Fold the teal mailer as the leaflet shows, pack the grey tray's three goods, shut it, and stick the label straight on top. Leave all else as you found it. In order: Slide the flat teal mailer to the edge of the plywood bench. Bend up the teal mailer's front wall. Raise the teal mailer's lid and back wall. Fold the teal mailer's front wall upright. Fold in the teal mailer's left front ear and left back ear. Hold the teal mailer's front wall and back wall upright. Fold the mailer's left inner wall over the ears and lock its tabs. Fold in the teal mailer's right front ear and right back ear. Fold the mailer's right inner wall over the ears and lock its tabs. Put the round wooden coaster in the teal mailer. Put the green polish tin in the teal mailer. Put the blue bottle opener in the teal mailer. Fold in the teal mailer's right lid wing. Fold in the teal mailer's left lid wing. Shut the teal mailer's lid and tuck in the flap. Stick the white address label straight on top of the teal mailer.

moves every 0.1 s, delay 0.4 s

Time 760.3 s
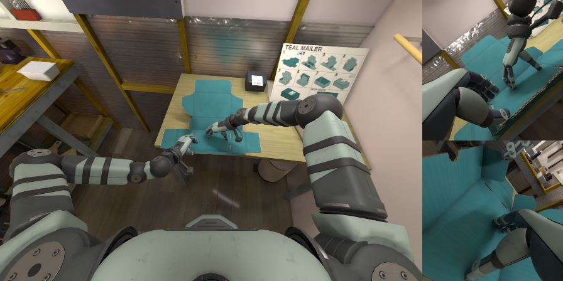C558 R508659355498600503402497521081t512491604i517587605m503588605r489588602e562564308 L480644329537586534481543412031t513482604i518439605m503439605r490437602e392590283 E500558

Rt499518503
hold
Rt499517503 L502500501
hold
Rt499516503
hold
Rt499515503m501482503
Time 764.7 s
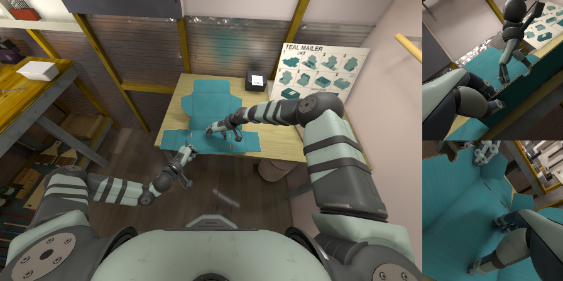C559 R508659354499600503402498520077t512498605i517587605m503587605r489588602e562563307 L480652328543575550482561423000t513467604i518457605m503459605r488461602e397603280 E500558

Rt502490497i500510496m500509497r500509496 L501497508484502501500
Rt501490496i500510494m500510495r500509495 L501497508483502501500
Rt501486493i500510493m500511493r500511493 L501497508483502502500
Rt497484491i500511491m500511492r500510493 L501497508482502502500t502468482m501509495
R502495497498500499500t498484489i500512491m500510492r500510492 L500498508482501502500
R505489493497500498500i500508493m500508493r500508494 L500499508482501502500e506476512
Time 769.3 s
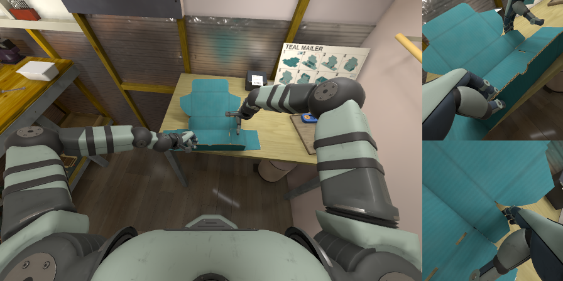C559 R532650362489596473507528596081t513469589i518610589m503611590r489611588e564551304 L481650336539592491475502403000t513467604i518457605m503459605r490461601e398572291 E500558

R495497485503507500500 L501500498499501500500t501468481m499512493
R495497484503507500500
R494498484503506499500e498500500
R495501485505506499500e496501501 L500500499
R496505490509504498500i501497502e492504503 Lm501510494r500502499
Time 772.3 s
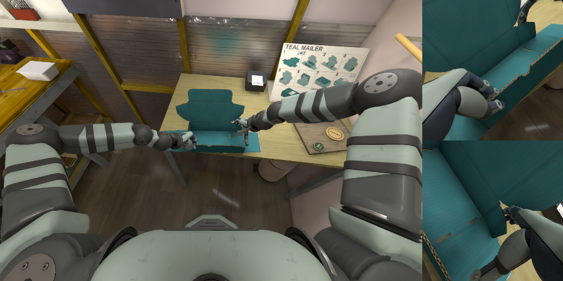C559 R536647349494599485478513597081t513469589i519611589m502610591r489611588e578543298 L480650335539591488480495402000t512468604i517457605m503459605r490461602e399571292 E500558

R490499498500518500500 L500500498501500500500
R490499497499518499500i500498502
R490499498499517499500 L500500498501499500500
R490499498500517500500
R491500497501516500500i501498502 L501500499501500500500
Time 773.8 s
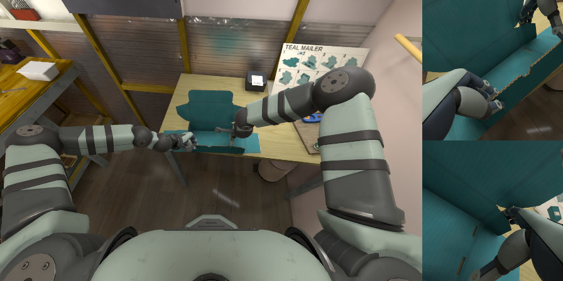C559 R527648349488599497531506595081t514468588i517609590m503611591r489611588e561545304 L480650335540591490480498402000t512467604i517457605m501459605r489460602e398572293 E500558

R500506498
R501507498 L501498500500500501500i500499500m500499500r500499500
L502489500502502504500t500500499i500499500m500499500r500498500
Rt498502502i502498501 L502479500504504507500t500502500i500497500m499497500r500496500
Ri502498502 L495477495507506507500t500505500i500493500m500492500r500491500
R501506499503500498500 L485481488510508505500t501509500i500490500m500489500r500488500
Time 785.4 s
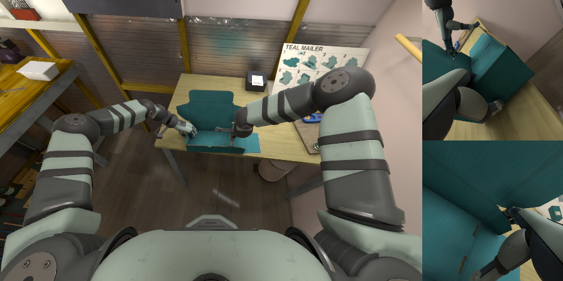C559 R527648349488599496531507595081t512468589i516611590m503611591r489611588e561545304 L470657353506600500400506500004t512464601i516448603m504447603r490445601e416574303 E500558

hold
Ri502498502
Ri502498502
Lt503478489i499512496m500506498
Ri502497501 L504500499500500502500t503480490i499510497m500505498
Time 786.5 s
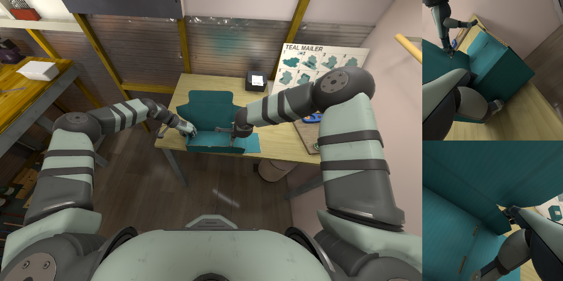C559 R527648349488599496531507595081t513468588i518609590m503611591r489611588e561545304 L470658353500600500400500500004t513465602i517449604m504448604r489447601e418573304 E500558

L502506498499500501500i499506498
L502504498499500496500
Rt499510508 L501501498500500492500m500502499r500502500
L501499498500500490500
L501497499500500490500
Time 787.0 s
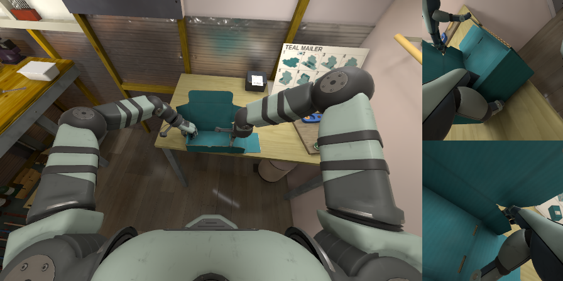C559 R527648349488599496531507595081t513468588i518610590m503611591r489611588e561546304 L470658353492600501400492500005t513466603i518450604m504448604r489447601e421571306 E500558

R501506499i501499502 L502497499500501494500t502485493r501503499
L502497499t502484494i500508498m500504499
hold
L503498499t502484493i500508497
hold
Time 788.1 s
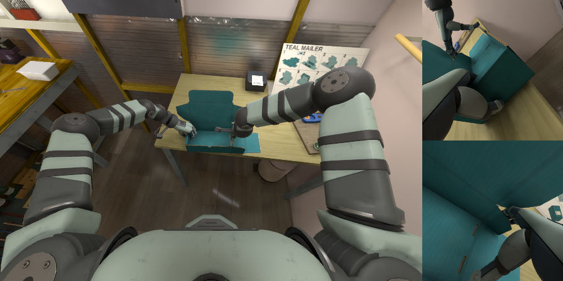C559 R527648349488599495531508595081t512469589i518611590m503611591r489611588e561545304 L470657353506600500400506501005t513466603i517449604m504448605r490447602e416574303 E500558

R506498486499496496500t500492494 L500499500500507500500i500506498
R507500486499497496500t500495496 L501500500500507500500
R507500487499498497500i499500501 L501500500500506500500
R505500492499499498500i499500500 L501499500500504500500t502489496
Ri498500500 L500499499
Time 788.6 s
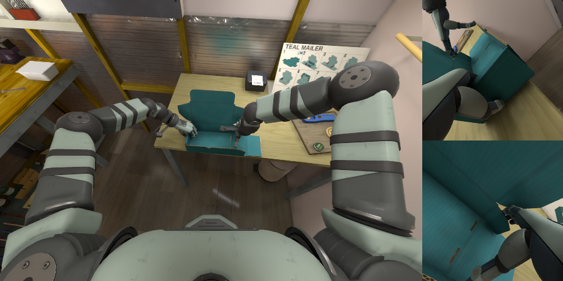C559 R530646344490598484522517596081t513474593i519609590m503611591r489611588e566541301 L471657352507600499401507507005t513465603i517448605m504447605r490447602e418573303 E500558

R500499498
hold
Ri499500500
hold
L500499498
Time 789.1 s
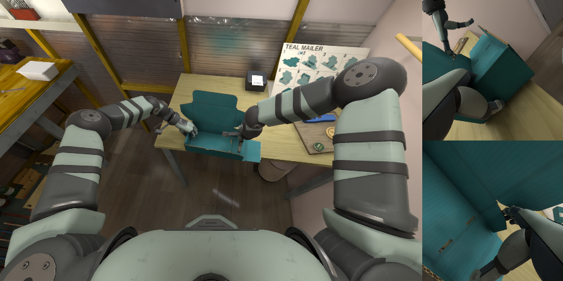C559 R533646339495598482520518596081t513469589i519609590m503611591r489611588e566540300 L471657353507600499402507517005t513465603i517448605m504447605r490447602e422573305 E500558

L500498497
L500498497
hold
hold
R503500499
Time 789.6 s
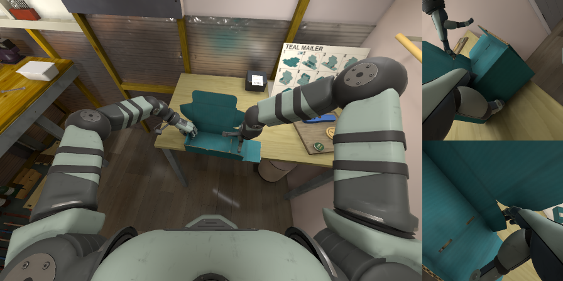C559 R533646339495598482520518596081t513469589i517610590m503611591r489611588e566540300 L471657353506600499402507517005t513465603i517448605m504447605r490447602e422573305 E500558

R516499498499499500500t500503503m500496503r500496503
R527496496498499500500t500504504i501500500m500495504r500495504
R517485489503500500500m500495504r500495504
R497475483508501502500t500503502m500495504r500496504
R479477487509502506500m500495504r500496504
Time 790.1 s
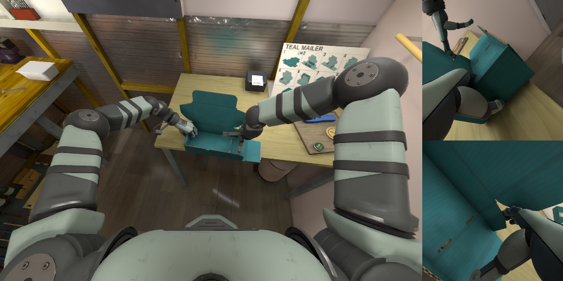C559 R536646339496598482519519596081t513469590i517610590m503610592r489610588e569539299 L471657352507600499402507517005t513465603i517448605m504447605r490447602e422573305 E500558

R468484495509503511500t500502502m500495504r500495504e500499500
R463489500509504514500t500502502m500495504r500494504
R463491501508504516500t500503502m500494504r500493504 Lt500490496i500508497r500503499
R464491501508504516500t500503502m500494504r500494504
R464491500509504515500t500503502m500494503r500494503
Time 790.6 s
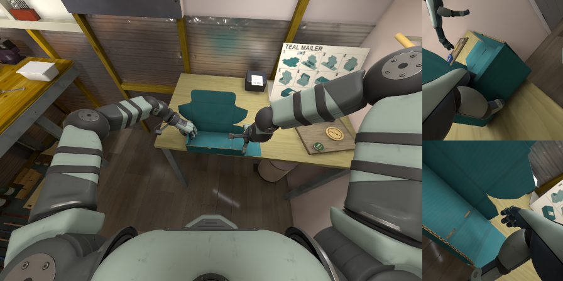C559 R534637335489599492520510597081t513474594i518610590m503602598r489604594e572533296 L471657353506600499402507517005t514465603i517447605m504448605r490448601e421573305 E500558

R467492499508503515500t500503502m500494503r500494503
R472495499507503515500t500503502m500494502r500494502
R477497499507504516500t500503501m500494501
R480499499506504517500t500503502m500495501r500496501
R481499499506503517500t500503502m500495500r500495501
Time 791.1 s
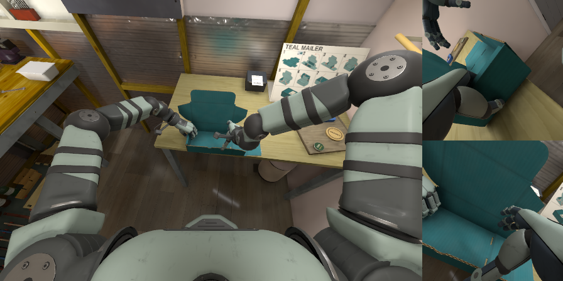C559 R511632337459590511526500596081t513479598i518610590m503592604r489593601e568537298 L471657353507600499402507517005t514465603i517447605m504448605r490449601e422573305 E500558

R481499498506503516500t500503502m500495500r500494500
R481499498506503516500t500504502m500496500r500495500 L500499498
R480499498506504517500t500505503m500495500r500495500
R479499499506504517500t500506503m500495500r500495500 Lt499490496i500508498m500504499
R479500499506503516500t500506502m500495500r500495500
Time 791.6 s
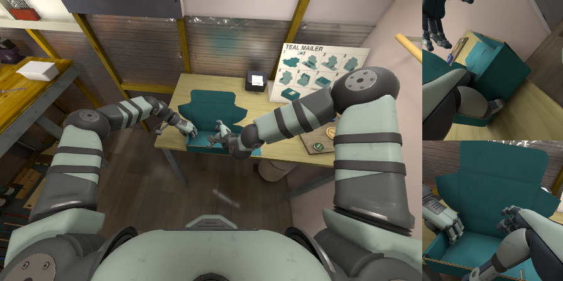C559 R499631337437574524532497595081t513483600i518610590m503585605r490586602e569544301 L471657353506600499402507517005t514465603i517447605m504448605r490449601e422573305 E500558

R479500499506503516500t500506502m500495500r500495500
R479499498505504517500t500503501m500495500r500495500
R480500499505504516500m500495500r500495500
R480501500505503514500t500502500m500495500r500495500
R480503502503501509500t500505500m500495500r500495500
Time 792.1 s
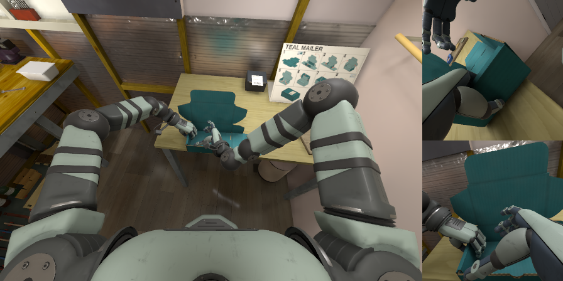C559 R488631338421549536539497592081t513491604i518610590m504577605r490578602e561553305 L471657352506600499402507517005t514465603i517447605m503448605r490449601e421573305 E500558

R482505504501501504500t500505500m500495500r500495500
R484506505t500505500m500495500r500495500
R485506505t500505500m500495500r500495500
R491503503t500505500m500495500r500495500
Rt500505500m500495500r500495500
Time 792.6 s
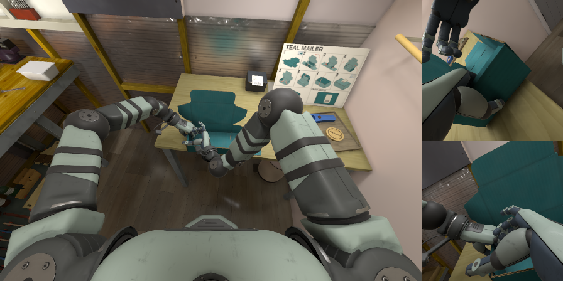C559 R476631339414527542544499590080t513497605i518610590m504569605r490570602e538559305 L471657353507600499402507517005t514465603i517447605m503448605r490449601e422573305 E500558

Rt500505500m500495500r500495500
Rt500505500m500495500r500495500
Rt500504500m500495500r500495500
Rt500504500m500495500r500495500
Rt500504500m500495500r500495500
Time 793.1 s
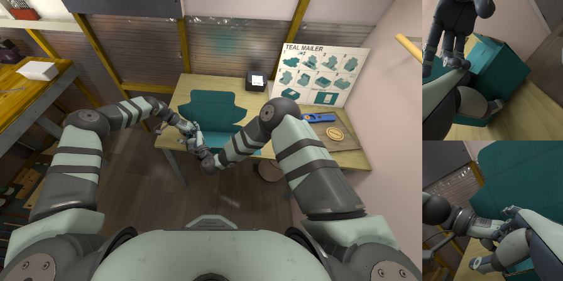C559 R471633341414527543545500589069t513504605i518610590m504561605r490562602e540566306 L471657352507600498402507517005t514465603i517447605m503448605r490449601e422573305 E500558

R502499498t500504500m500495500r500495500
Rt500504500m500495500r500495500
Rt500504500m500495500r500495500 Lt498491496
Rm500495500r500495500
Rt500503500m500495500r500495500
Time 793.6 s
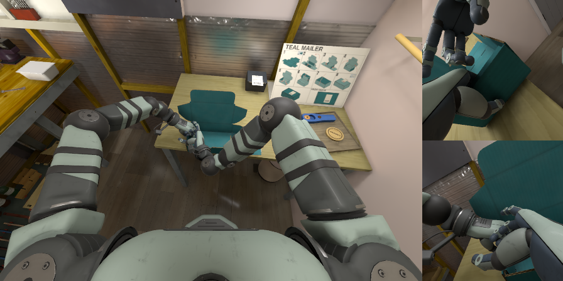C559 R471633341414527543545500590059t513510605i518610590m504554605r490554602e540566306 L471657352507600499402507517005t514465603i517447605m503448605r490449601e422573305 E500558

Rt500503500m500494500r500495500
Rt500504500m500495500r500495500
hold
Rt500504500
Rt500504500
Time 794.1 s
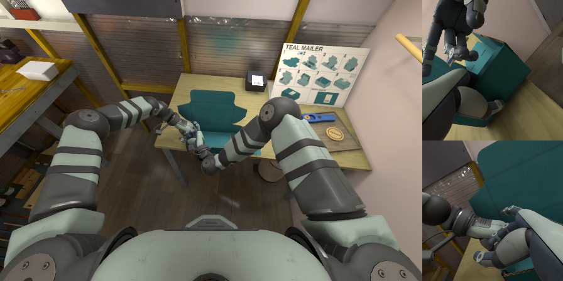C559 R471633341414527543545500590049t513516605i518610590m504545606r490545602e540566306 L471657352507600499402507517005t513465603i517448605m503448605r490449601e422573305 E500558

Rt500504500
Rt500504500
Rt500504500
Rt500504500 Lt499489496
Rt499504500
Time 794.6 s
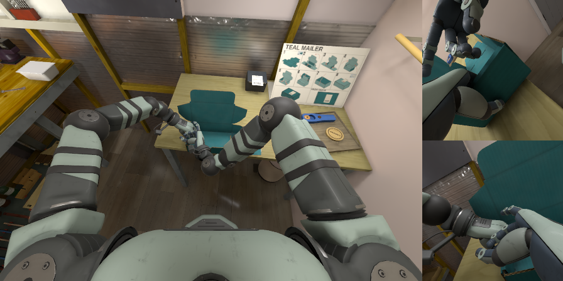C559 R471633341414527543545500590043t513520605i518610590m504542606r490542602e540566306 L471657352507600499402507517005t513465603i517448605m503448605r490449601e422573305 E500558

Rt499504500
Rt500504500
Rt500504500
Rt500504500
Rt500504500
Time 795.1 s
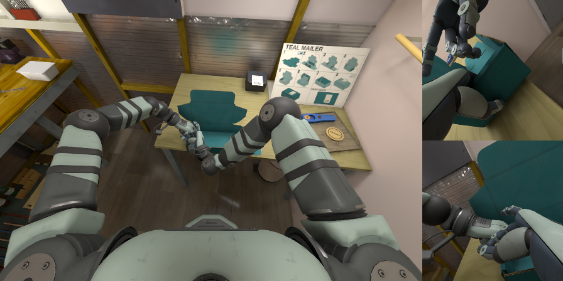C559 R471633341414527543545500590037t513526605i518610590m504542606r490542602e540566306 L471657352507600499402507517005t513465603i517448605m503448605r490449601e422573305 E500558

Rt500504500
Rt500504500
Rr499505501
Rt501509496i499495503m500497498r500527500
Rt500502500i500499502m500500499r499514501
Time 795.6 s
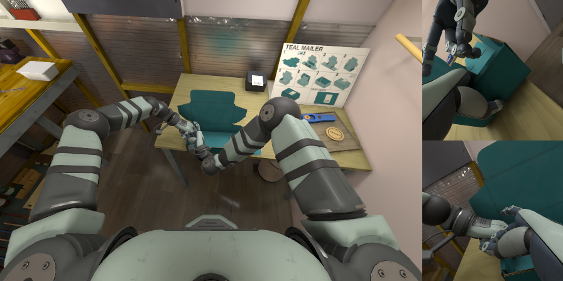C559 R471633341414527543545500590031t513532605i518610590m504542606r490542602e540566306 L471657352507600499402507517005t513465603i517448605m503448605r490449601e422573305 E500558

Ri500496503r501492499
Rt499499501i500496504r501492499
Ri500494504r501494498
Ri500495504m500499500r500496499
Ri500494504r500495500
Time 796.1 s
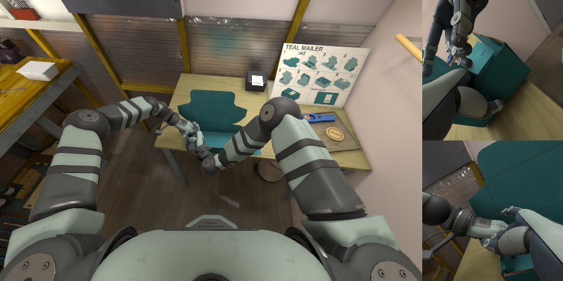C559 R471633341414527543545500590025t513537605i518607592m504542605r489555604e540566306 L471657352507600499402507517005t513465603i517448605m503448605r490449601e422573305 E500558

Ri500495504r500495500
Ri500494504r500496500
Ri500494504r500497500
Ri500492504
Ri500492504
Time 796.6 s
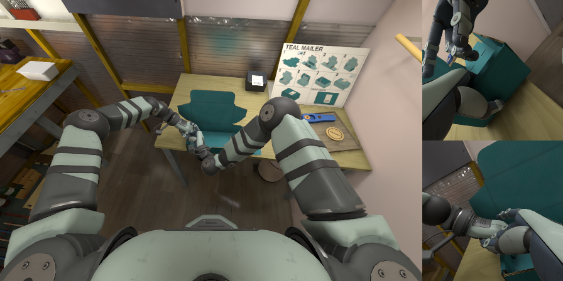C559 R471633341414527543545500590021t513537605i518599598m504542605r490546602e540566306 L471657352507600499402507517005t513465603i517448605m503448605r490449601e422573305 E500558

Ri500493503
Ri500495502
Ri500495501
hold
Ri500497500
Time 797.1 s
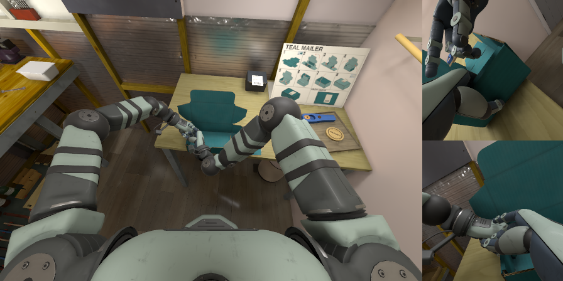C559 R471633341414527543545500590016t513537605i518588605m504542605r490542602e540566306 L471657352507600499402507517005t513465603i517448605m503448605r490449601e422573305 E500558

Ri500497500
Ri500497500
Ri500497500
Ri500497500
Ri500497500
Ri500497500
Ri500497500 Lm501504498
hold
Ri500498500
Ri500497500
hold
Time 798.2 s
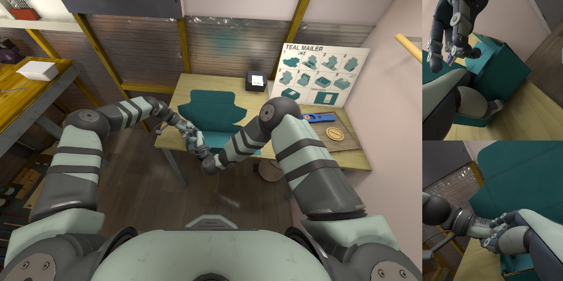C559 R471633341414527543545500590009t513537605i517574606m504542605r490542602e540566306 L471657352507600499402507517005t513465603i517448605m504448605r490449601e422573305 E500558

Ri500497500
Ri500497500
Ri500497500
Ri500497500
Ri500496500
Ri500496500
R502499498t499493500i500485500m500508501r500507500
R506496495t499489500r500512501 L501499499500502500500
R509494492m500509500r500509500 L501499499500504500500
R506495493 L501499498501505500500
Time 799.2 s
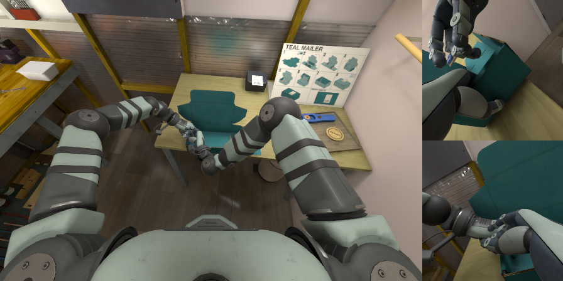C559 R471633341414527543545500590005t513537605i517567606m504542605r490542602e540566306 L471657352507600499402507517005t513465603i517448605m504448605r490449601e422573305 E500558

L501498498501505500500
Rr500501500 L501499499500505500500
L501499499500505500500
L501499498500505500500
L501499498500505500500
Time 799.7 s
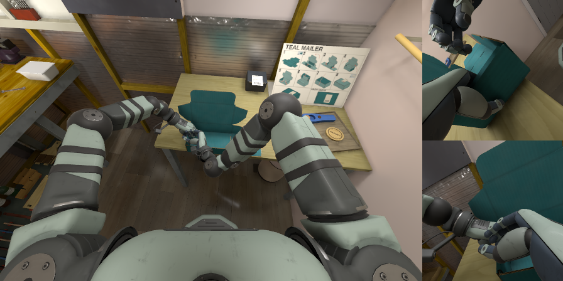C559 R473631339414527543544500590013t512526605i517553606m504552606r490552602e539562306 L471657352507600499403507522005t513465603i517448605m504448605r490449601e424573305 E500558

hold
L500499498
hold
hold
hold
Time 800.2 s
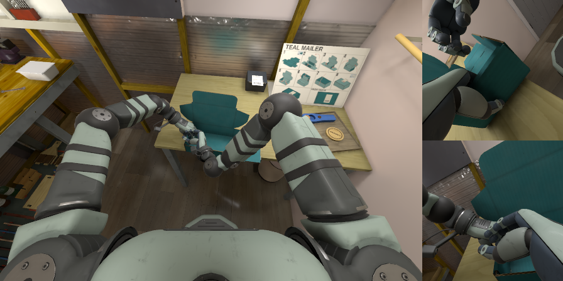C559 R473631339414527543545500590014t512526605i517553606m504553606r490553602e539562306 L471657352507600498405507531005t513465603i517448605m504449605r490450601e428573306 E500558

R496503502t500504500i500495500m500496500r500496500
R492507505500499500500t500506500i500493500m500494500r500494500
R494509504i500493500m500494500r500494500
R497509501t500506500i500493500m500494500r500494500
R499509499t500505500i500495499m500494500r500494500
R500508498m500499499
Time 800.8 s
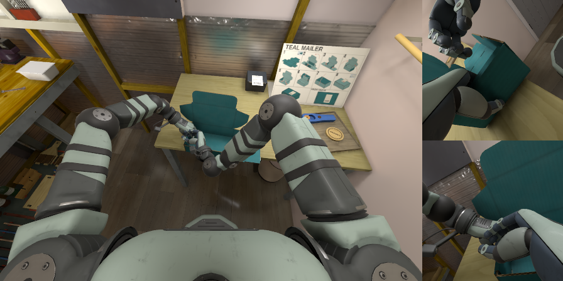C559 R472633340414527543544500590010t512528605i517550606m504551606r490551602e539564306 L471657352506600498405507531005t513465603i517448605m504449605r490450601e428573306 E500558

R501508499t501511496i500493497m500496498
R501509499t501505498i500498499m500498499
R501511498t501505499
R501514497t502505499
hold
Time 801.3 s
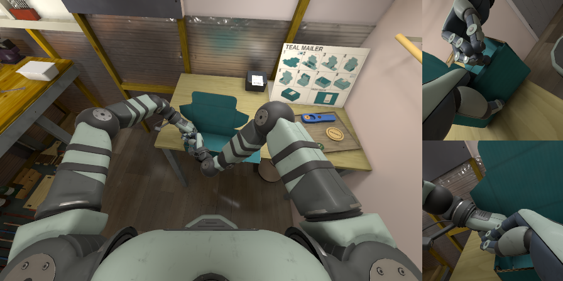C559 R470638341413527542544500590000t512533605i517541605m503543605r490542602e538569306 L471657352506600498405507531005t513465603i517448605m504449605r490450601e428573306 E500558

Rt501504498i500501500 Lt501488496
hold
Rm500499500
Rt501506498i501500500 Lt501487495i500508498
R500511495t501505499i501501500m500500501r499503501 Lt501490496i500506498m500502499r500501500
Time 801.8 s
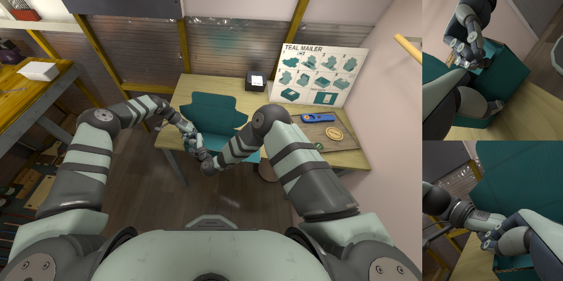C559 R470639343413525543545499590000t511534605i517540605m503542605r491539601e536571307 L471658353506600498405507531005t512466604i517448605m504449605r490450601e428574307 E500558

R500500495t500487503i502519504m499517504r497520504 Lt500497499i500502499m500501500r500501500
R501488495t500456498i502544500m499545499r496550500 Lt500501500i500499500m500499500r500499500
R505478498499499498500t499442489i502565487m500560488r498561491
R511474499499499496500t501450482i499552481m500555481r501549483 Lt500501500i500499500m500499500r500499500
R522481501498499491500t501473485i497528484m501542480r500536481 Lt500501500i500499500m500499500r500499500
R530489501498498486500t502490492i498511491r503533482 Lt500503500i500497500m500497500r500497500
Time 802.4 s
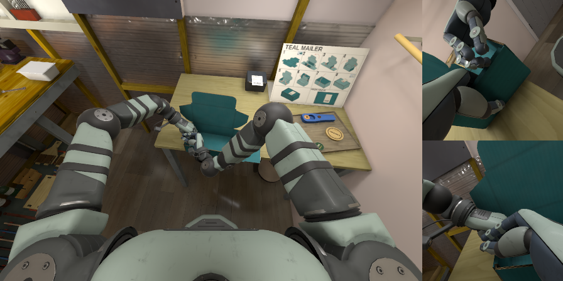C559 R470638341413527542544499590011t511527606i519550608m503551608r490550604e537570306 L471657353507600498405507531006t513467604i518448605m504448605r490450601e428574307 E500558

R529496495496496485500t501497496i499506493m500504497r502511492 Lt500509500i500493500m500493500r500493500
R528498494495496484500i500502497m500498502r501501500 Lt500513500i500490500m500490500r500490501
R528499495494496484500m500497503r500498503 Lt500514500i500489500m499489500r500489501
R529499495494496484500m500498502r500498502 L500497499t500513500i500489500m499489500r500488501
R530499494494496484500 L500485498501497500500t500512500i500489500m499489500r500487500
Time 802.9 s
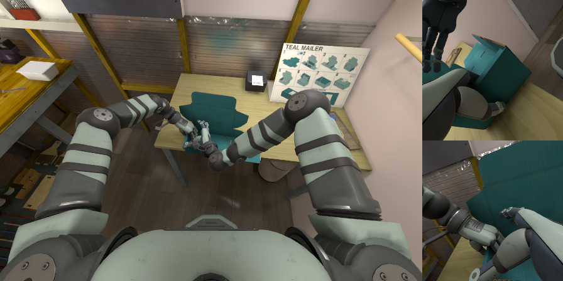C559 R479630339418543538541498591081t512470590i518609592m504614587r489613585e554561307 L471657352506600497405507531012t513470604i518445605m504446605r490447601e428573307 E500558

R529499494495496483500 L500470497501493501500t500512500i500489500m500489500r500487500
R528500494495496483500 L501459495500489502500t500512500i500489500m500489500r500488500e478478492
R528500495494497483500 L506456493500488502500t500510500i500491500m500491500r500491500
R529500496494497483500 L523471488500492503500i500496500m500495500
R529501497494496483500 L539491485500496504500m500499500r500499500
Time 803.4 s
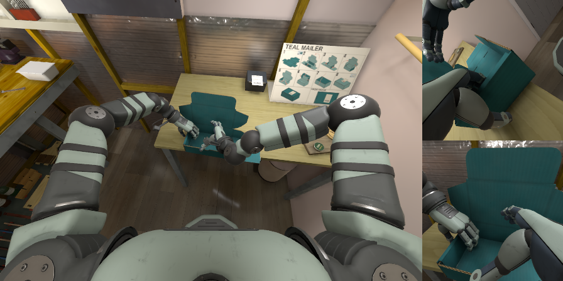C559 R495631336432569525533498594081t513469589i518610590m504611591r490612587e577561302 L471653352506600498404506528049t512490605i518427605m503428605r490428602e425571306 E500558

R532503498494496484500 L540512486500497504500i500502500r500501500
R534504500493496485500 L531527490m500501500
R535506501492496485500e512494492 L516535494501499501500
R535507502491496485500e512496493 L503536497
R535507503491497485500e509496494 L499530498
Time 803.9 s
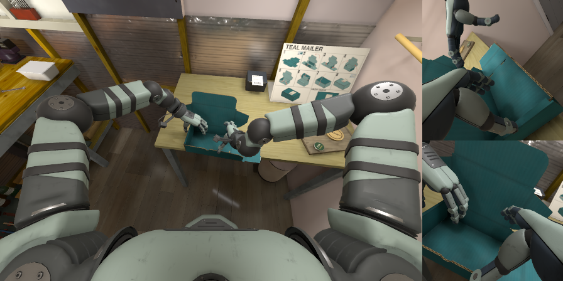C559 R512631334456589512526499597081t513469589i518610590m504611591r490611587e581550299 L483639348501600500401501513071t512502605i518418606m503419605r490418602e419561304 E500558

R535508503492497485500 L499522499
R534511504492496486500 L499519499
R531515507492497488500 L500516499
R522521510494498493500 L499512498
R511525511496499498500 L498512498499500501500
